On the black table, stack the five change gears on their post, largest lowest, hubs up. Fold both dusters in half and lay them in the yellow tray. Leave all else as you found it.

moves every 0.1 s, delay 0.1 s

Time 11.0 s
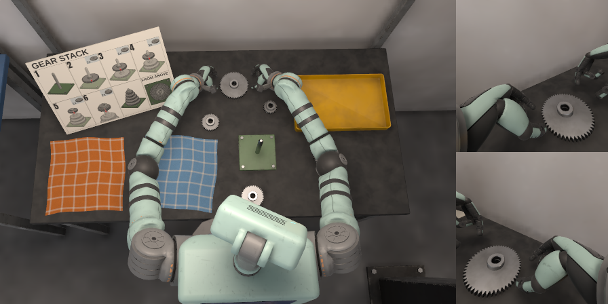C575 R526839411450587499497500600025t513513605i512564606m505536562e582804322 L493838409550586500502499400022t513484605i513437605m505463562e438804318

L500501500
hold
hold
R500502498 L501502498
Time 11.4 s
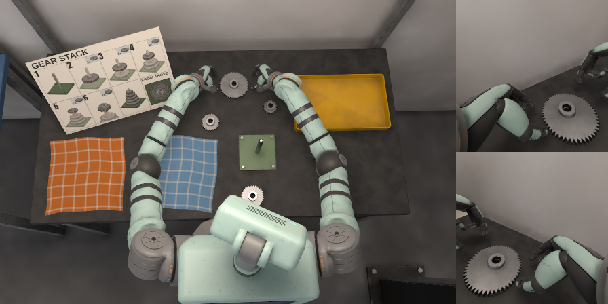C575 R526839411450587499497499600025t513513605i512565606m505536562e582805322 L493839410550587501502500400024t513486605i513436605m505463562e440804319

R499506498499500501500 L502506498
R498509497 L502509497
R497511497500501500500 L503511497
R497511498 L504511498
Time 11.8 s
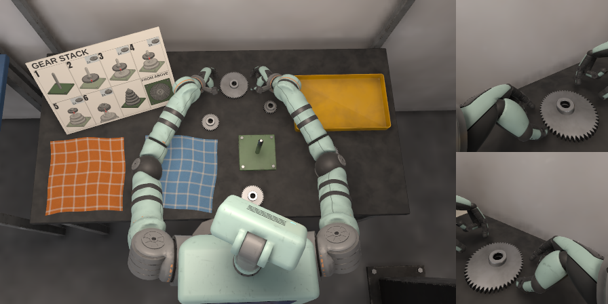C575 R526843411450586498497500600025t513513605i512565606m505536562e581805321 L494843410550587501502500400024t513486605i513436605m505463562e441805318

R496509498 L505509498
R494506498 L506506498
R493503498 L506503499
R492500498 L507500499
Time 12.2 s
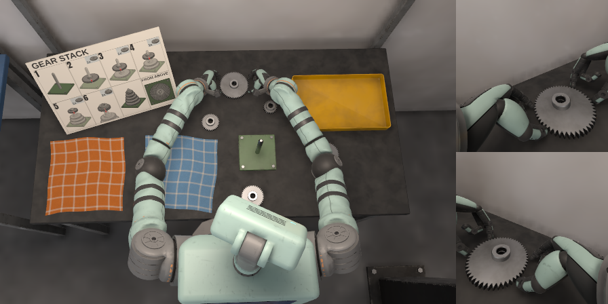C575 R523847411450586499498500600025t513513605i512565606m505536562e579807321 L496847410550587501502500400024t513486605i513436605m505463562e444806318

R492499499 L509499498i499499500
R493498499 L509499498
R493499498 L509499498
Rt504502500i502499500 Lt505499500i502502500
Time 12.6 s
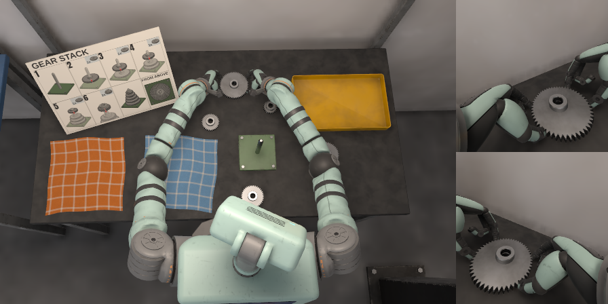C575 R521847411450587499498500600026t509513604i511566605m505536562e577806321 L497847410550587501503500400026t508487604i511433605m505463562e445805318

Rt505502500i502498500 Lt506499500
R495498498t506502500 L507498498t505496500i502504500
R495495498t507502500i503497499 L507495498t505492500i502508500m500500498
R495490498i503497500 L507490498m500500497
R495484498 L506484498
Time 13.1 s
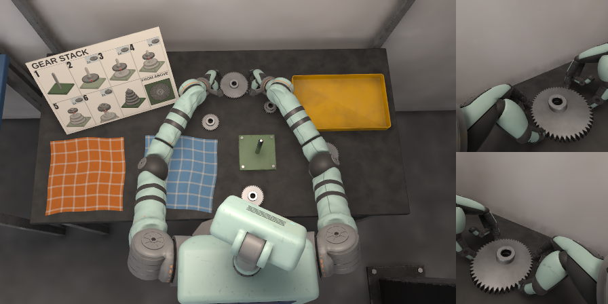C575 R521847411451587499498501600027t509512604i511566605m505536562e577806321 L498847410549587501503500400026t507486604i511433605m505463562e446805319

R495477497t505507500i502492500m500500499 L506477497m500500497
R495474496t505514499i503486499m500500497 L506474496
R495477497t505520497i503480497 L505476497m500500498
R494482497t505518497m500500497 L505482498m500500498
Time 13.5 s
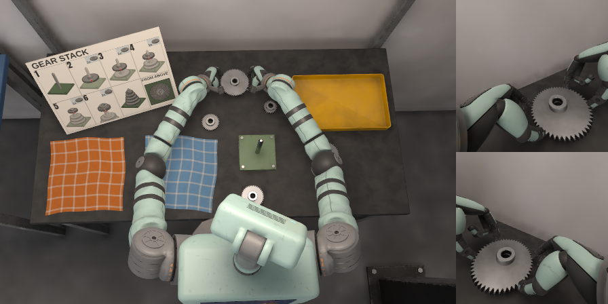C575 R521841411451587499499501600027t508513604i511567605m505536561e579805322 L498841410549587501503500400025t507485604i511433605m505463558e444804319

R494489498t506515498i503484497m500500497 L506489498m500500498
R494493498t506509499i502489498 Lt506495500i502506500
Rt506505500i502492499m500500497 L506495497t506496500i502505500
Rt506503500i502494499 Lt506497500i502504500m500500501
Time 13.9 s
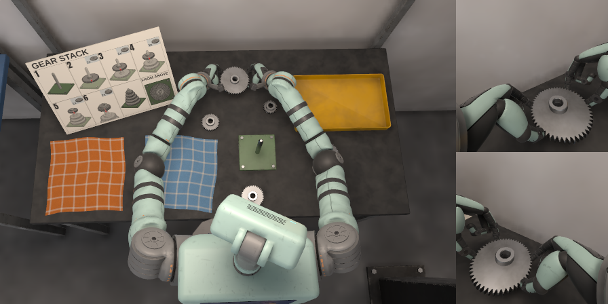C575 R522837411451587499499501600022t507516604i511565605m505537558e580804323 L498837410549587502503500400025t506485604i511433605m505463556e443803319

R494494496t506502501i502496500 L506495496
R496490491t506501500i502497500 L507490491m500500502
R502486485t503497500i501501500m500499506 L506486485t503501500i501502500m500500505
R507479478 L506479479t501503500i500499500m500500505
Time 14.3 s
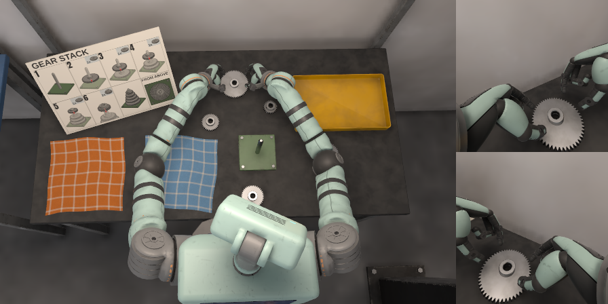C575 R520835410450587499498500600020t512517604i513562605m505537556e580804322 L500835409550587502503500400021t511483604i513436605m505463557e443803319

R507479479m500500505 L506479479i500499500m500500504
R504488488m500501502 L502488488
Rm500501501
hold
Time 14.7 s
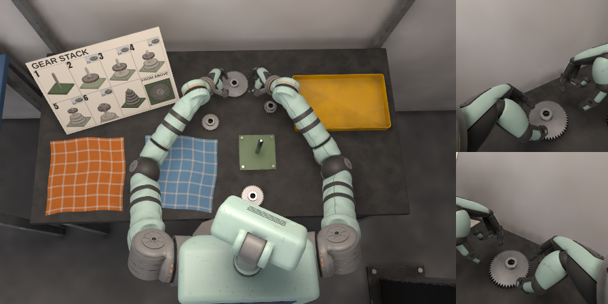C575 R523828402450586499498500600024t513514604i513565605m505536562e586807319 L502828402550587502503500400024t512486604i513436605m505463562e439805317

L500499499
hold
hold
R501501501 L497501501
